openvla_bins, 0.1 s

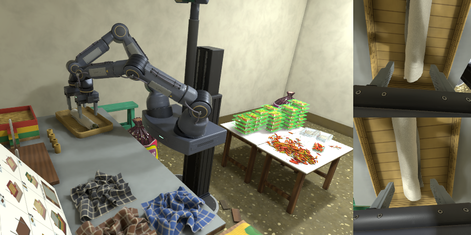R -563 -63 1407, -7 92 39, -73 22 -64, 72. L -468 -16 1313, -7 92 39, 73 -22 65, 72. Base. Camera 1390, 7 -92 -39

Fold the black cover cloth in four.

131 124 124 128 128 128 166 130 124 124 128 128 128 166 128 128 128
